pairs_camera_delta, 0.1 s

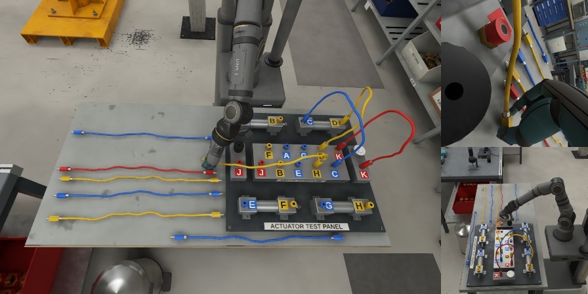R -45 44 696, -39 19 90, -29 90 -32, 12, tips 13 22 105, 13 56 105, 5 37 63. Base. Camera 1482, 5 -44 -89

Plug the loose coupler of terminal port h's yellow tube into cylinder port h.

position x=+0 y=+0 z=+2 rotation rx=+0.0 ry=+0.3 rz=+0.3 grip=+1 thumb thumb_x=+0 thumb_y=+0 thumb_z=+0 index index_x=+0 index_y=-1 index_z=+0 middle middle_x=+0 middle_y=-1 middle_z=+0 | base forward=+0 left=+0 turn_left=+0.0
